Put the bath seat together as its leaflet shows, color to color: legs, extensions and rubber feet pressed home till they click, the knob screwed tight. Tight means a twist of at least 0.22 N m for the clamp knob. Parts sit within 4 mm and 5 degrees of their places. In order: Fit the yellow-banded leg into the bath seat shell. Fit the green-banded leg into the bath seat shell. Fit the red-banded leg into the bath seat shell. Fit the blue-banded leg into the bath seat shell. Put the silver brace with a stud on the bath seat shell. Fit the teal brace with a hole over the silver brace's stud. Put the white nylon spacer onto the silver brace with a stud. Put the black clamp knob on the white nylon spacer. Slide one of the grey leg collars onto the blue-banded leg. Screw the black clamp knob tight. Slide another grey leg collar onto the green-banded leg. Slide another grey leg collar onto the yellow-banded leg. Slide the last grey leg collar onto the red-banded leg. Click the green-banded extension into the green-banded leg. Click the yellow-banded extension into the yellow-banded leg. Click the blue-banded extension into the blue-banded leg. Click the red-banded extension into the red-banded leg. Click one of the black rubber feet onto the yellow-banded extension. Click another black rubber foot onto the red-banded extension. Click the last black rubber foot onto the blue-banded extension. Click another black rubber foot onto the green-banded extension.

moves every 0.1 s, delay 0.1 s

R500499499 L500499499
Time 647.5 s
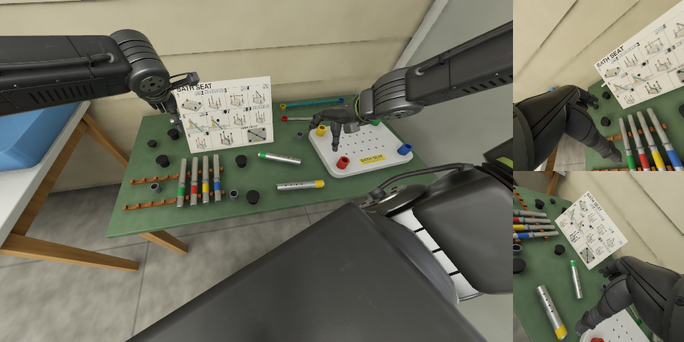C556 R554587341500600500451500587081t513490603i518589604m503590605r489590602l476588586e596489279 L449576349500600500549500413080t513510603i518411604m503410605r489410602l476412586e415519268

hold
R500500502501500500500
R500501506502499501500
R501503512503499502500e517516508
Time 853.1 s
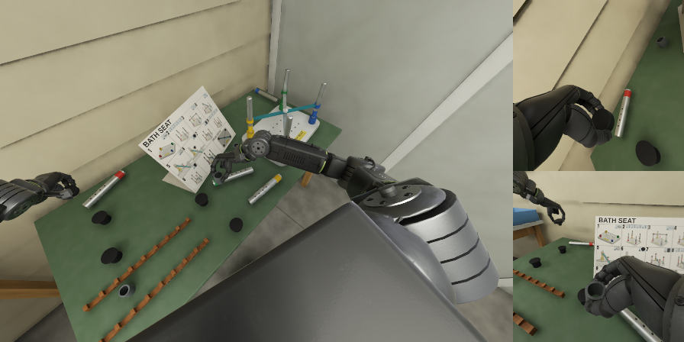C556 R473624338461578451423501563027t513517605i520555606m505557606r492536547l482535543e578597317 L357619318476597508538517409032t512483604i520438605m504438606r491464547l482465543e383555223

R504469536502509500500
R502480523501506500500
hold
R501495504 L501499500
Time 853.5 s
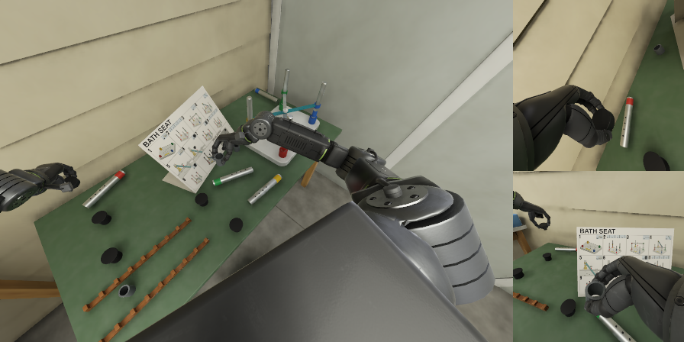C556 R473617348457578455428500569027t513517605i520555606m505557606r492536547l482535543e577594320 L358617321474596509534518408032t512483604i521439605m506438606r491464547l482465543e383553224

hold
Lt504471491
hold
hold
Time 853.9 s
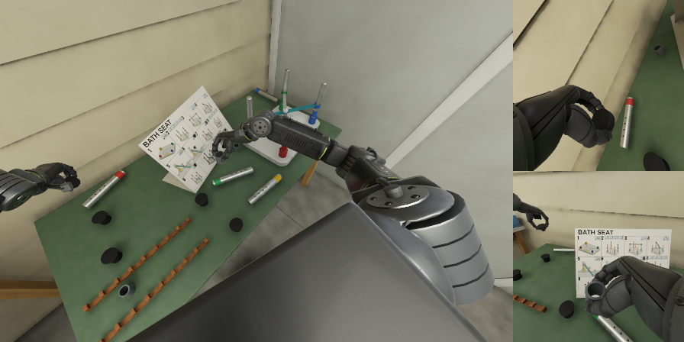C556 R473616348457578455428500569027t513517605i520555606m505557606r492536547l482535543e577593320 L358617321474596509534518408032t513483604i521439605m506438606r491464547l482465543e383553224

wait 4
R500498499 L501497499
R500492499e499492501 L501492499e500493502
R500484499e499483501 L501484499e500485502
R501475499e499475501 L501475499e500476502
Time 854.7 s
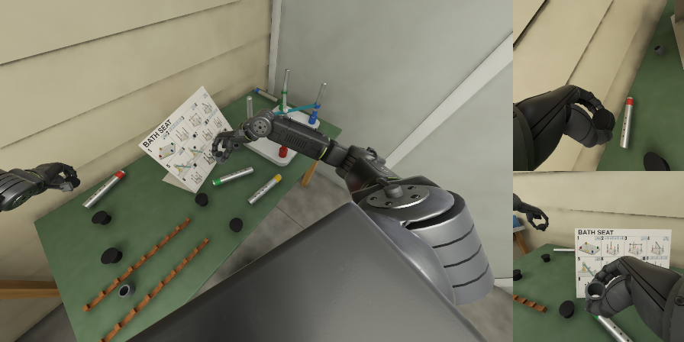C556 R473616348457578455428500569027t513517605i520555606m505557606r492536547l482535543e577592320 L358617321474596509534518408032t513483604i521439605m506438606r491464547l482465543e383552224

R501468499e499471501 L501467499e500471501
R501466499e499470501 L501465499t504471490i497516496m499515494e500470501
R501465499e499469501 L501465499e500469501
R501468499e499470501 L501468499e500470502
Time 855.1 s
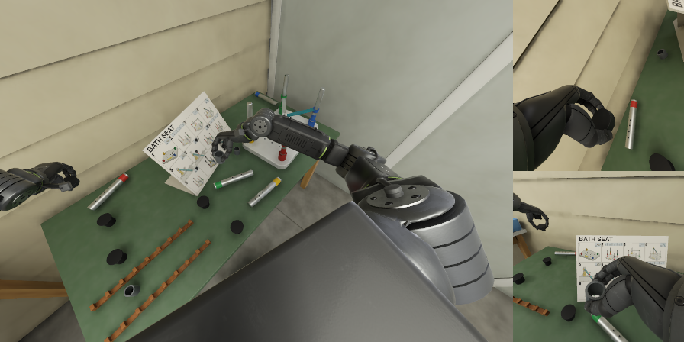C556 R473615348457578455428500569027t513517605i520555606m505557606r492536547l482535543e577592321 L358616321474596510534518408032t513484604i520438605m505439605r491464547l482465543e383552224

R501470499e499471501 L501470499e500471502
R501472499e499472500 L501471499e500473502
R501470499t500513497i499493498m500492496e498471500 L501470499e500472502
R501469499e498470500 L501469499e500470502
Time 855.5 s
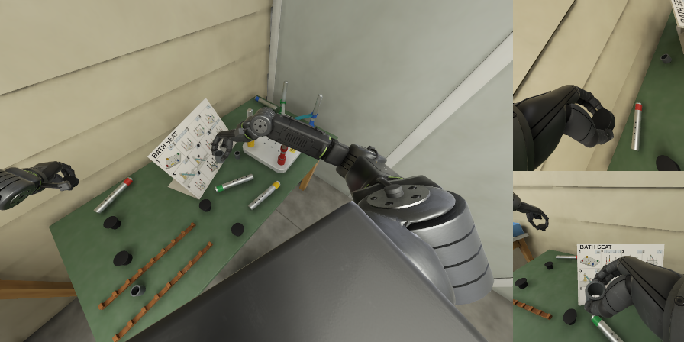C556 R473615348457578455428500569027t513517604i520555606m505557606r492536547l482535543e577592320 L358615321474596509534518408032t514484604i519438605m505439605r491464547l482465543e383552224

R501469499e498470500 L501469499e500470502
R501474499e498471500 L501473499e501471503
R501481499e498477499 L501480500e501478504
hold
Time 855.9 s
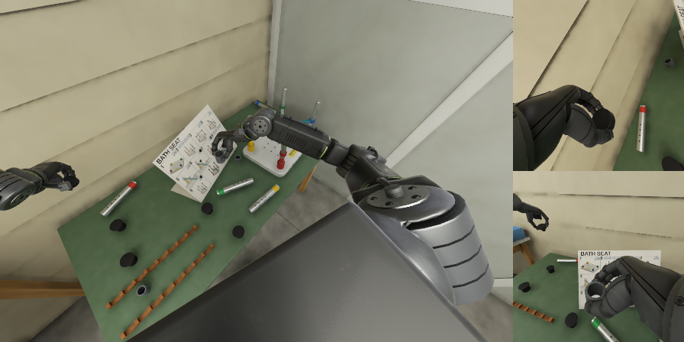C556 R473616348457578455428500569027t512516604i520555605m505557605r492536547l482535543e577592320 L358616321474596510534518408032t514484604i519438605m505439605r491464547l482465543e383552224

hold
L501498499
Lt501471490m500514495
hold
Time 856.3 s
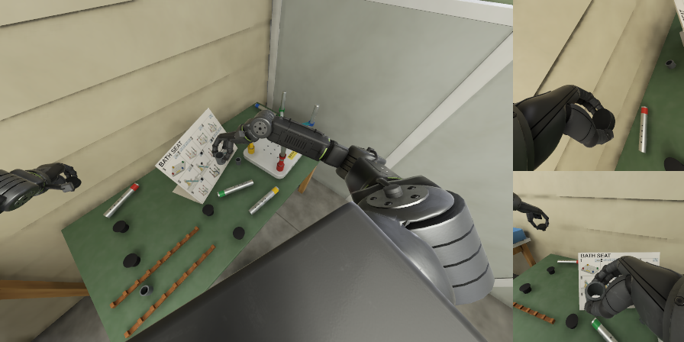C556 R473617348457578455428500569027t512516604i520555605m505557605r492536547l482535543e577593320 L358617321474596509534518408032t514484604i519438605m505439605r491464547l482465543e383554224

hold
B501499499
L501499499 B504494498
B508487495
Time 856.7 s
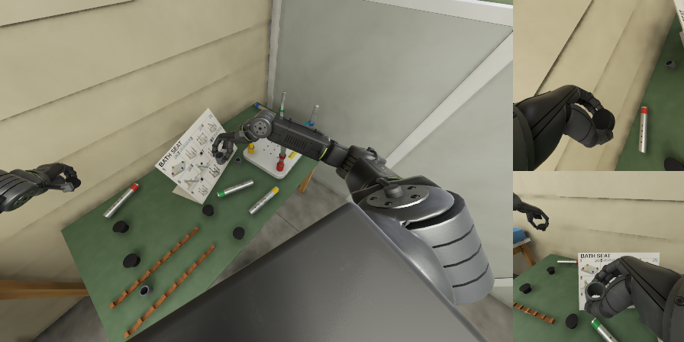C555 R473617348457579455428500569027t512516604i520555605m505557605r492536547l482535543e577593321 L358617321474596510534518408032t514484604i519438605m505439605r491464547l482465543e383554225

R502500502 B513480492
B517473488
Rt501515497m500493498 B521466486
B525459484
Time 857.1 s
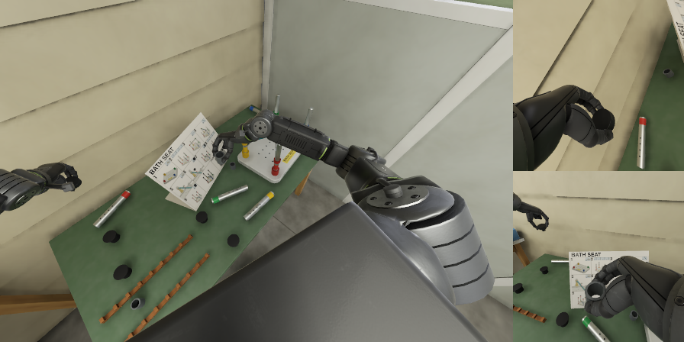C556 R474617349457578455428500569027t512516604i520555605m505557605r492536547l482535543e577593321 L358617321475596510534518408032t514484604i519438605m505439605r491464547l482465543e384554225

Lt500471490i499516496 B529453481
B531449479
B534445477
B536441476
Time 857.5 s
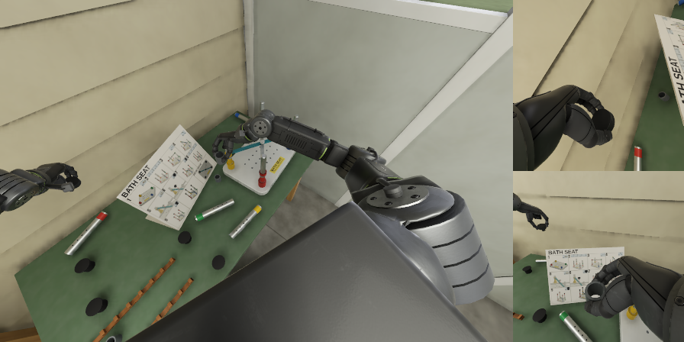C556 R473617348457578455428500569027t512516604i520555605m505557605r492536547l482535543e577593320 L358617321474596510534518408032t511484604i520439605m505439605r491464547l482465543e383554224

B537438475
Lt504470490 B538437474
B539436474
B539436474
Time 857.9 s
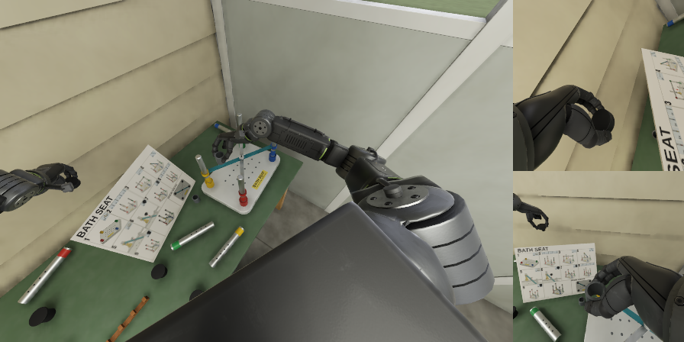C556 R473617348457578455428500569027t512516604i520555605m505557605r492536547l482535543e577593320 L358617321474596510534518408032t512484604i520439605m505439605r491464547l482465543e383554224

B538437475
B537439475
B535442476
B533446478
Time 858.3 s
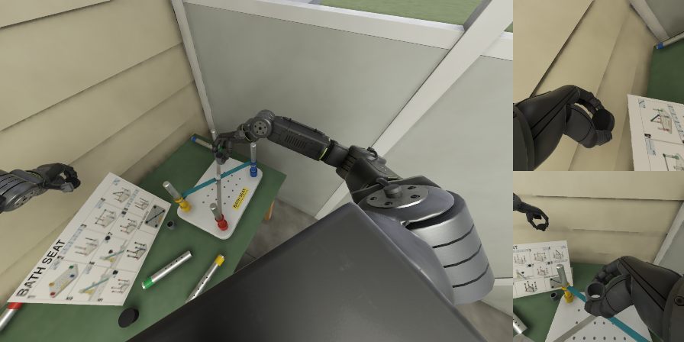C556 R473617348457578455428500569027t512516604i520555605m505557605r492536547l482535543e577593319 L358617320474596509534518408032t512484604i520439605m505439605r491464547l482465543e383554223

B530451480
B527456482
Lt505470490 B524462484
B520468487
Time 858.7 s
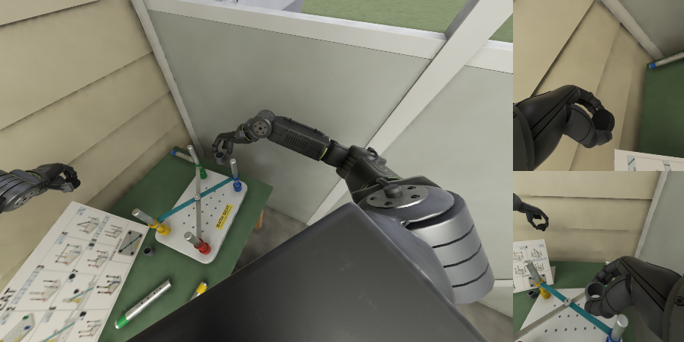C556 R473617348457578455428500569027t512516604i520555605m505557605r492536547l482535543e577593319 L358617320474596509534518408032t512484604i520439605m505439605r491464547l482465543e382554223

B516475490
B511482493
B506490495
hold
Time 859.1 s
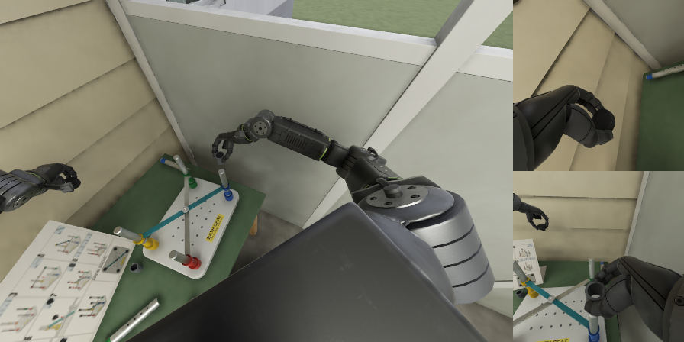C556 R473617347457578455428500569027t512516604i520555605m505557605r492536547l482535543e576593319 L358617320474596509534518408032t513484604i520439605m505439605r491464547l482465543e382554222

hold
hold
hold
hold
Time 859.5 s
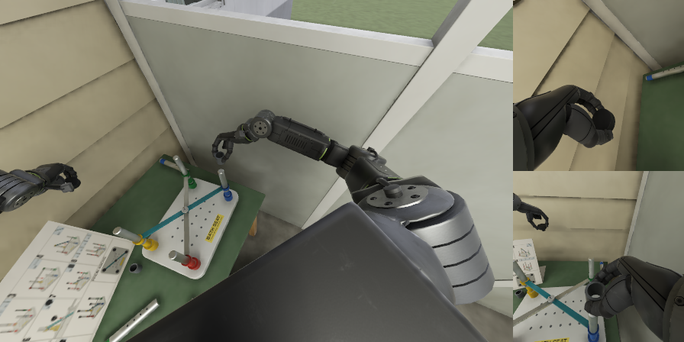C556 R473617348457578455428500569027t512516604i520555605m505557605r492536547l482535543e577593321 L358617321474596510534518408032t513484604i520439605m505439605r491464547l482465543e383554224

hold
hold
hold
hold
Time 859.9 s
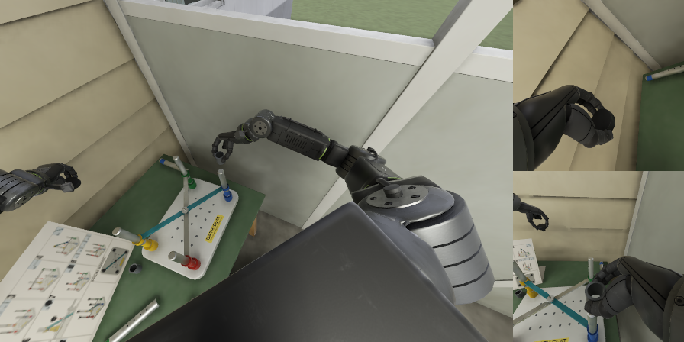C556 R473617348457578455428500569027t512516604i520555605m505557605r492536547l482535543e577593320 L358617321474596509534518408032t513484604i520439605m505439605r491464547l482465543e383554224

hold
hold
L514505499499499498500
L527512498499499497500
L544521497498499495500
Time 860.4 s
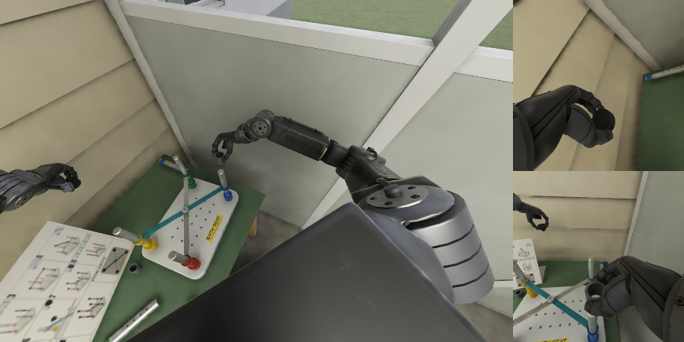C556 R473617348457578455428500569027t512516604i520555605m505557605r492536547l482535543e577593320 L359618321475596509535518408032t513484604i520439605m505439605r491464547l482465543e383554224

L555526497498499494500
L563530497498498494500
L566531497498498494500e505517514
L568532497498498494500e506517516
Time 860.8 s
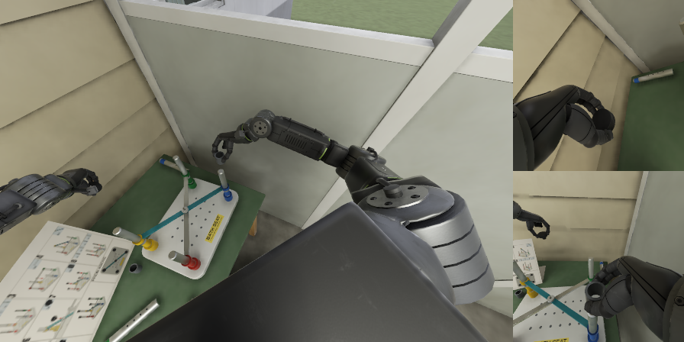C556 R473617348457578455428500569027t512516604i520555605m505557605r492536547l482535543e577593320 L378627320481598506538513408032t514484604i520439605m505439605r491464547l482465543e384559226

L568532497498498494500
L567533497498498493500
L567532497498498493500
L567532497498499493500
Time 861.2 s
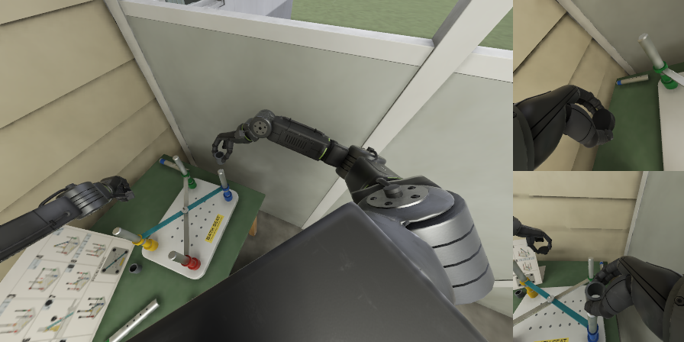C556 R473617348457578455428500569027t512516604i520555605m505557605r492536547l482535543e577593320 L396636319487599504540509409032t514484604i520439605m505439605r491464547l482465543e386566232

L568532497498499493500e516525526
L567532497498499493500
L566532497498498494500
L558528497498498494500
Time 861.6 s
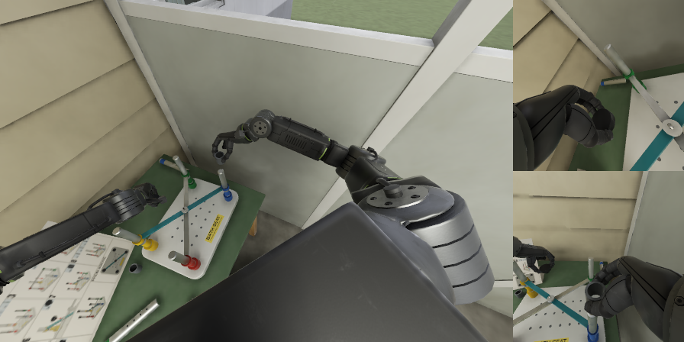C556 R473617348457578455428500569027t512516604i520555605m505557605r492536547l482535543e577593320 L419648319495600501542504409032t514484604i520439605m505439605r491464547l482465543e391574239

L547522497499498494500
L531514497499499496500
Rt502515497m500493498
hold
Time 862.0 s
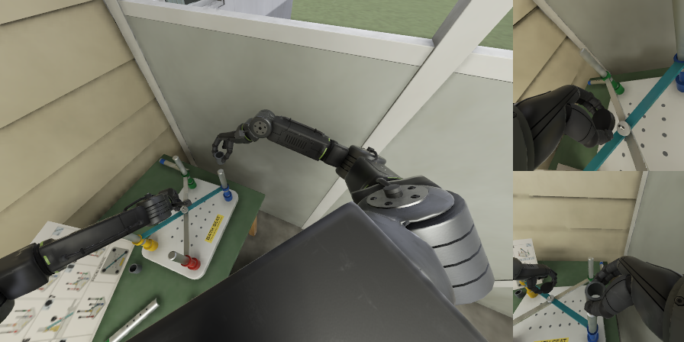C556 R473617348457578455428500569027t512516604i520555605m505557605r492536547l482535543e576593320 L431653318499600500544501410032t514484604i520439605m505439605r491464547l482465543e396580244

hold
hold
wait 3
Lt502470490i497516496m500513496
hold
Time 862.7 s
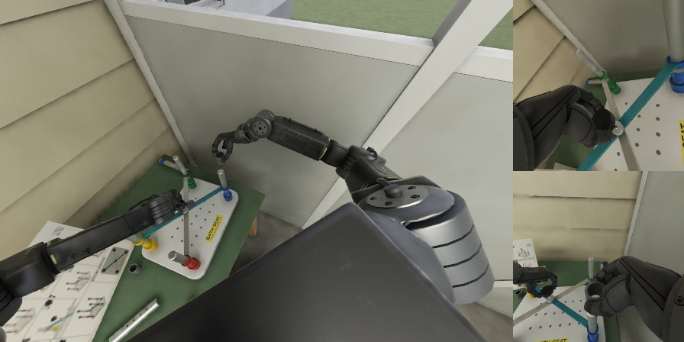C556 R473617348457578455428500569027t513516604i520555605m505557605r492536547l482535543e577593320 L432654318500600500544500410032t514484604i520439605m505439605r491464547l482465543e396580244

L500500498
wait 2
L500499499
hold
L500500499
L500503499500499499500
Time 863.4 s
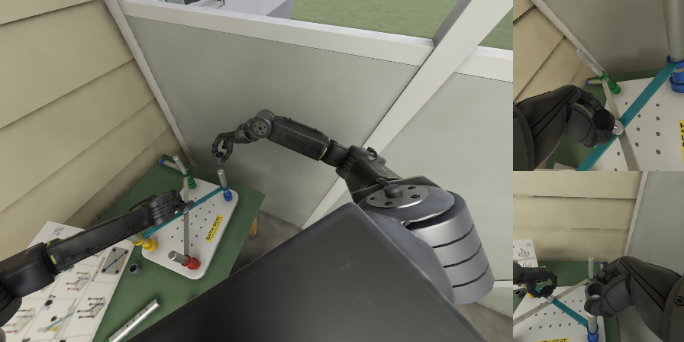C556 R473617348457578455428500569027t513516604i520555605m505557605r492536547l482535543e577593320 L432654318500600500544500410032t513484604i519439605m505439605r491464547l482465543e396580244

L501506499500498498500
L501509499
L500510499
L500508499
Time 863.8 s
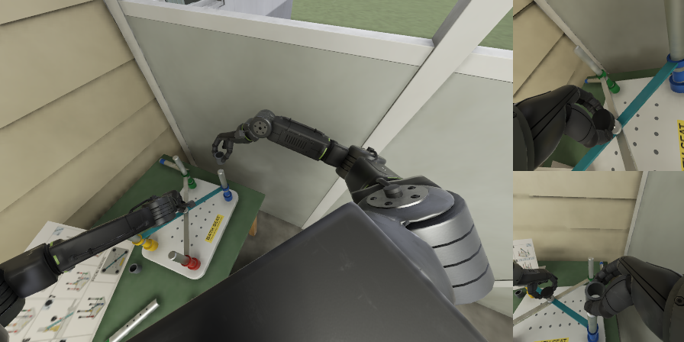C556 R473617348457578455428500569027t513516604i520555605m505557605r492536547l482535543e577593320 L432657318501600500545499411032t513484604i519439605m505439605r491464547l482465543e397582244

hold
hold
hold
hold
L500502499500501501500t501472491i499515496e501499503
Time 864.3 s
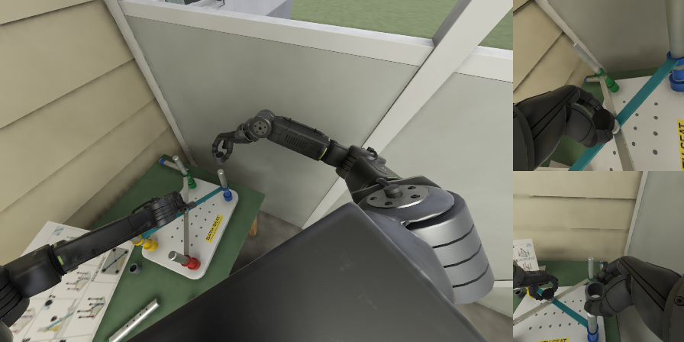C556 R473617348457578455428500569027t513516604i520555605m505557605r492536547l482535543e577593320 L432658318501600500545499411032t513484604i519439605m505439605r491464547l482465543e397583243

L500505498t501474492m500512496e502500503
Lt501475493i499514497m500511497e502500503
L500503498501502501500t501476494i499513497
L500501498501510500500t501477494m500510497
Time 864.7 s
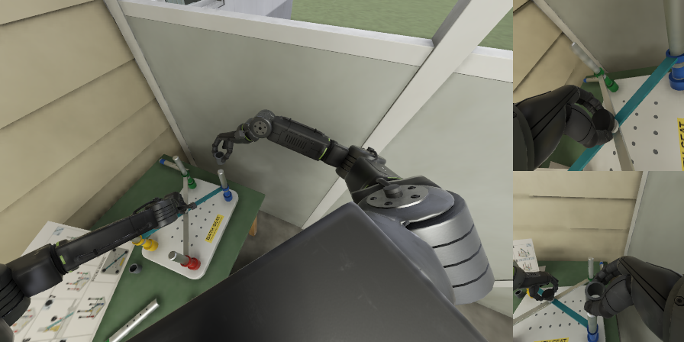C556 R473617348457578455428500569027t513516604i520555605m505557605r492536547l482535543e576593320 L432659318500600500544500410033t513484604i520439605m505439605r491464547l482465543e397583244

L500501499500521500500i498512497
L500501499500538500500t501478494e488480496
L500501499499552500500
L501502498500561500500e490456515
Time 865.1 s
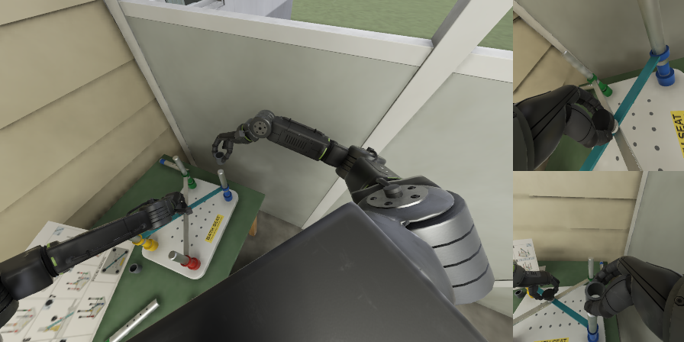C556 R473617348457578455428500569027t513516604i520555605m505557605r492536547l482535543e576593320 L432659318500600500514500401033t512484604i519439605m505439605r491464547l482465543e394578243

L501502498500564499500
L500501498501555499500
L498500499501543499500t504478495i499511498
L497500500501533500500e522462540
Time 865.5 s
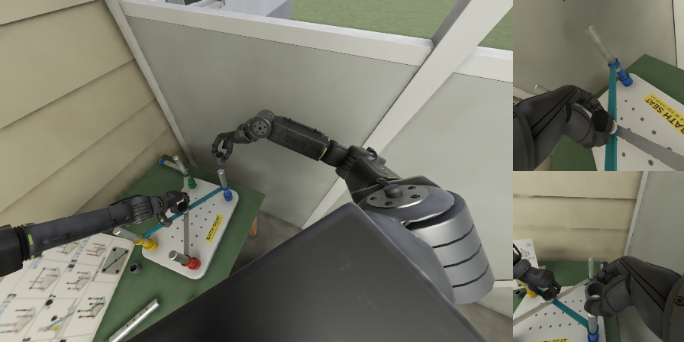C556 R473617348457578455428500569027t513516604i520555605m505557605r492536547l482535543e577593320 L433659318500600500455500411033t510484604i519439605m505438605r491464547l482465543e395562253

L498500500500529500500t506478495e521476532
L499500499499530500500m501509498
L499501498499540500500t502478495e518499521
L500501498499551501500e516513516
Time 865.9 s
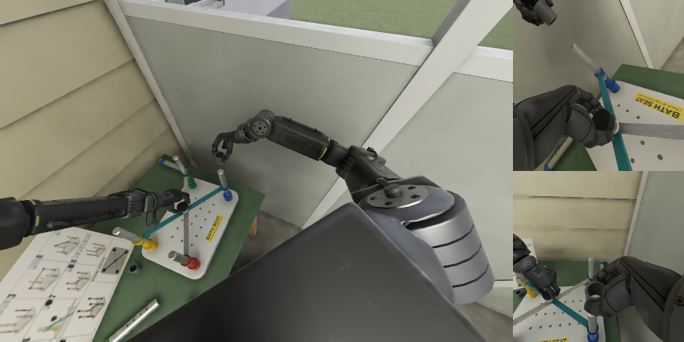C556 R473617348457578455428500569027t513516604i520555605m505557605r492536547l482535543e576593320 L432659318501600501424502435033t514485604i519439605m506439605r491464547l482465543e401556262

L500501497499561501500e516526512
L499501497499565501500e519537511
L498501497499567502500e525544513
L498501497499565502500e533544516
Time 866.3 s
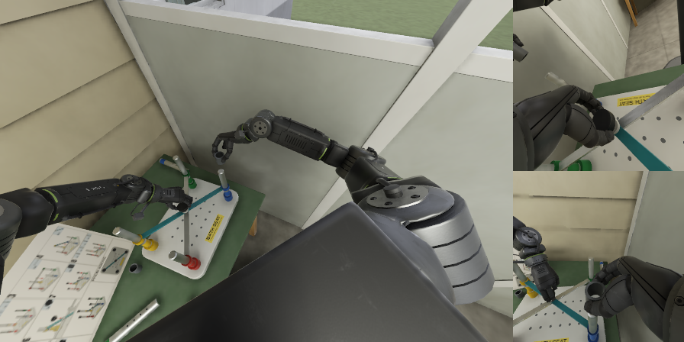C556 R473617348457578455428500569027t513516604i520555605m505557605r492536547l482535543e577593320 L433659318501600501400501498033t515485604i519439605m506440605r491464547l482465543e406564265

L498501497499557502500
L498501497499545501500t499483496i499508498m500506498
L498501497499530500500t499495499i500503499m500502499
Lt500501500i500501500m500501500
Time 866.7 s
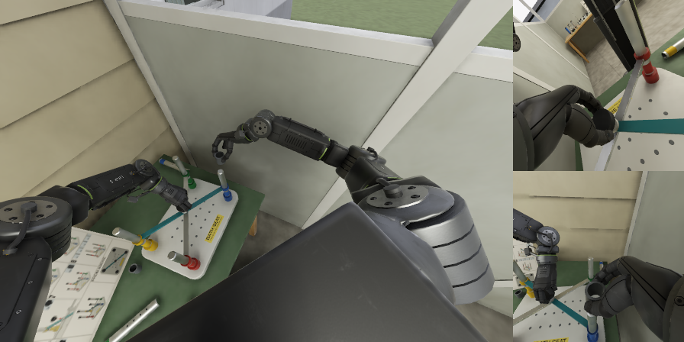C556 R473617348457578455428500569027t513516604i520555605m505557605r492536547l482535543e576593320 L432659318500600500410500543034t514485604i519438605m506438605r491464547l482465543e415573270

L499499498t501502500i500499500m500499500
L499498498500501501500t501502500i500499500
L499498498500491501500t500503500i500498500m500498500
L500498498500479501500t500505500i500495500m500494500r500501501l500500501
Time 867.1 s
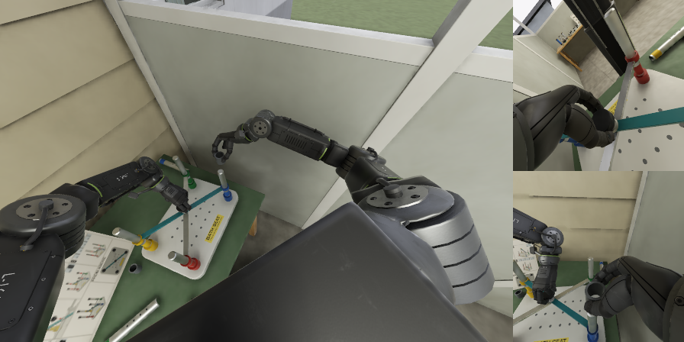C556 R473617348457578455428500569027t513516604i520555605m505557605r492536547l482535543e577593320 L432659318500600500410500545038t515488604i519436605m506437606r491464547l482465543e416573271

L500498498500462500500t499504500i500494500m500492499r500500503l501502502
L500498498500448500500t499502500r500501504l500501504
L500498498501439499500m500498500r500501502
L500498498501434499500t499500500r500502503l500500502
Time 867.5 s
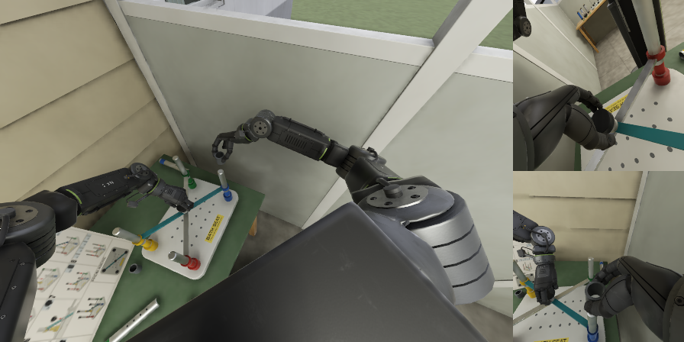C556 R473617348457578455428500569027t513516604i520555605m505557605r492536547l482535543e577593320 L432659318499600499400499500049t514491604i519431605m506429605r491465551l482467546e406569263

L500498498501433499500t499500500r500501503l501501504
L500498499501432499500r500501503
L501498499501432499500l501501502
L501498499501432498500r500500502l500500501
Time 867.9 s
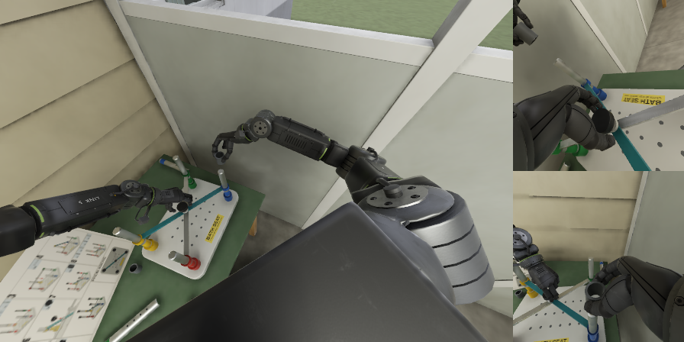C556 R473617348457578455428500569027t513516604i520555605m505557605r492536547l482535543e577593320 L433659318500600499430499428048t513491604i519431605m506430605r491467554l482468549e398561257

L501498499501432499500e510474517
L499498498501432500500e507490510
L497500497500432501500e500511498
L497501495499432501500e496534488
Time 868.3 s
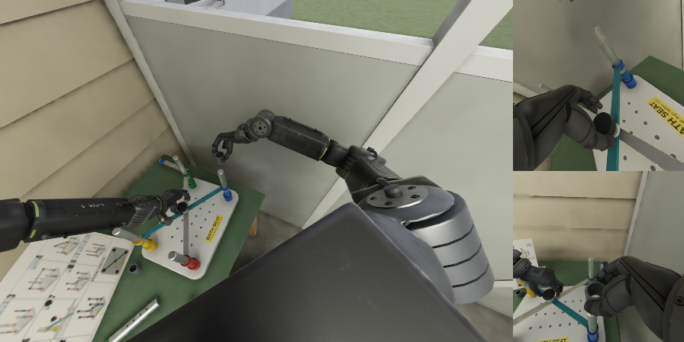C556 R473617348457578455428500569027t513516604i520555605m505557605r492536547l482535543e576593320 L433658319502600502486502401049t513492604i519431605m506430605r491466555l482468550e399555260

L498502494498432501500e497553482
L498501493498434501500t500497500i500503500m500503500e504555487
L498501494498442501500t500495500i500505500m500505500
L499500495498454501500t500495500m500505500
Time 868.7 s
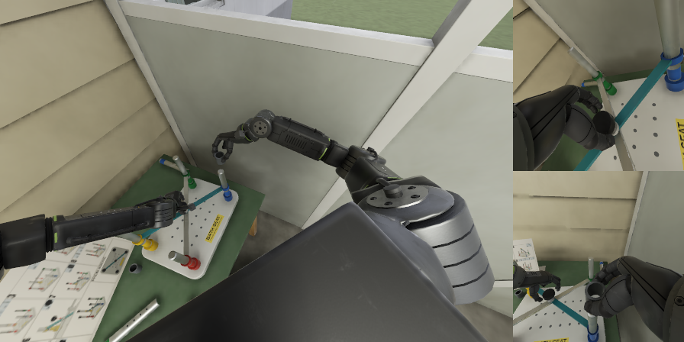C556 R473617348457578455428500569027t513516604i520555605m505557605r492536547l482535543e577593320 L432658318501600501559500419042t513488604i519434605m506433606r491466555l482468550e399570256

L500500497499470500500t500495500i500505500m500505500
L501500498500483500500t500496500i500505500m500506500
Lt500496500i500505500m500506500
L501500499500500500500t500499500i500501500m500501500
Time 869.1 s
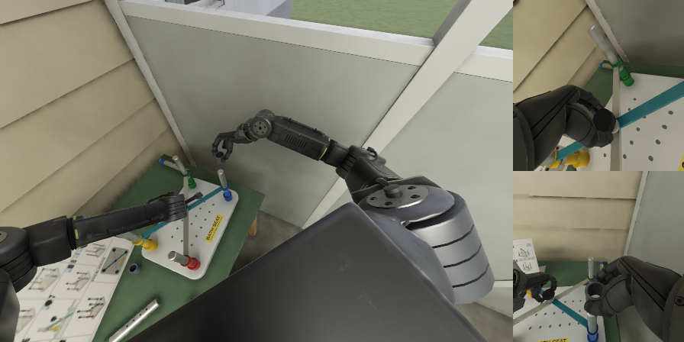C556 R473617348457578455428500569027t513516604i520555605m505557605r492536547l482535543e576593320 L432658318500600500574500432036t512486605i520437606m506438606r491466555l482468550e402574257

L500500498500511500500t501491499i500503499m500503498r500500499l500499499
L500500499500525500500t502483496i499507498m499507497r500500497l501500498e490489493
L500500499500543500500t502478495i499510498m499510497
L500499499500559500500t501480495i499511498l501500498
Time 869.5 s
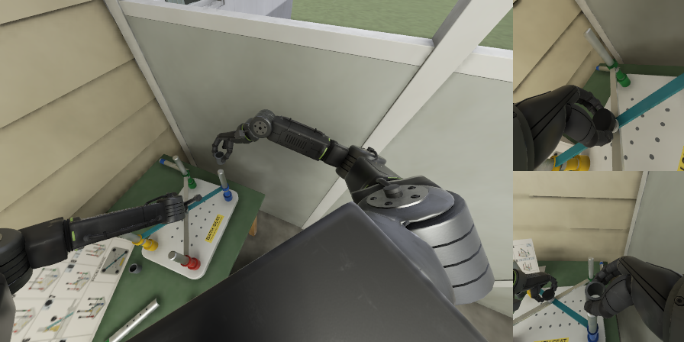C556 R473617348457578455428500569027t513516604i520555605m505557605r492536547l482535543e576593320 L432659318500600500559500419033t513484604i520437605m505438605r492466553l482467548e400572255

L500499499500569500500t501479495i499512498m500511497r500500498l501500498
L500499498500575500500r500500498
L500499498501577499500r500500498l500500498
L500499498501577499500
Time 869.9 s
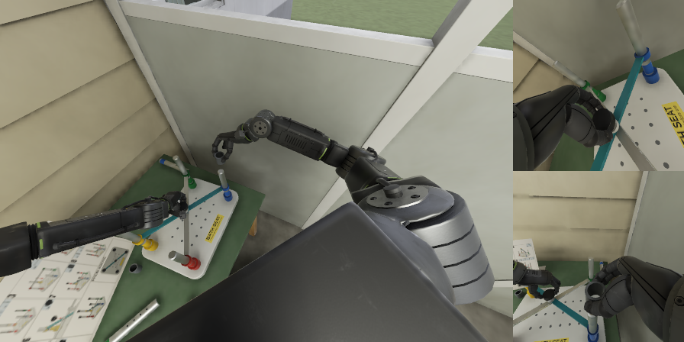C556 R473617348457578455428500569027t513516604i520555605m505557605r492536547l482535543e577593320 L432659318500600499488499401033t513484604i520438605m505439605r492467551l483467546e395563253

L500499498501577499500m500510497r500500498l500500498e523469537
L500498499501577499500e527485536
L500498498500577500500e526505529
L500499498499578501500i499510498r500499498l500499499e526525523
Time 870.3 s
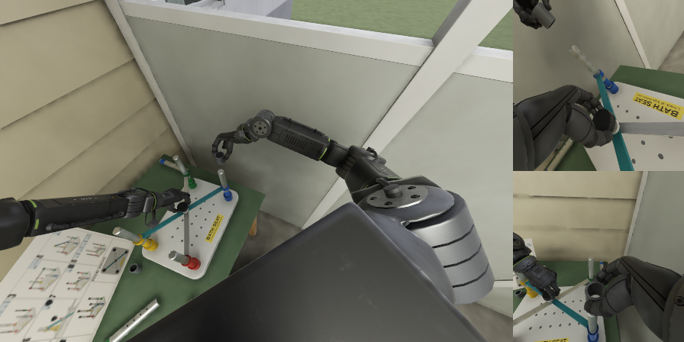C556 R473617348457578455428500569027t513516604i520555605m505557605r492536547l482535543e577593320 L433659319501600502414502450033t513485604i520439605m505440605r492467549l482467544e402557262

L499499497499578502500e528539520
L498499497499575502500e533545518
L497499496498565502500
L497499496498551501500
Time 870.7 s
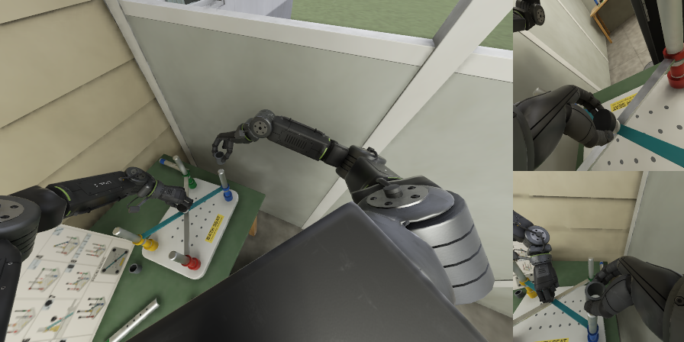C556 R473617348457578455428500569027t513516604i520555605m505557605r492536547l482535543e577593320 L433659318501600501401500517033t514485604i520439605m505440605r492466548l482466544e410568267

L498499497498533501500
L500499498499518500500
hold
hold
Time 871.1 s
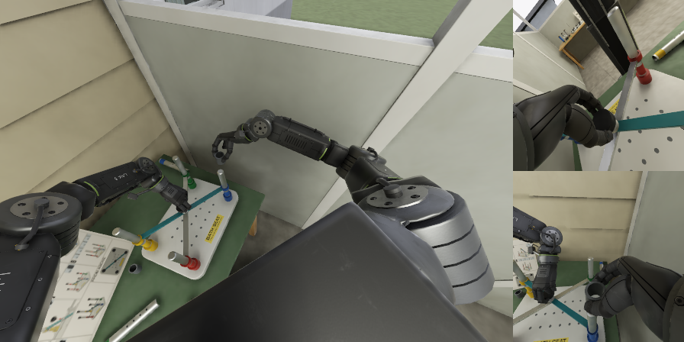C556 R473617348457578455428500569027t513516604i520555605m505557605r492536547l482535543e576593319 L432659318500600499410501544033t513485604i519439605m505439605r492466548l482466544e416572271

hold
Lt500478495m501509498r500499499l500499499
Lt500483496i499508498m501506498r500499500
Lt500494499i500503499m500502499l501500500
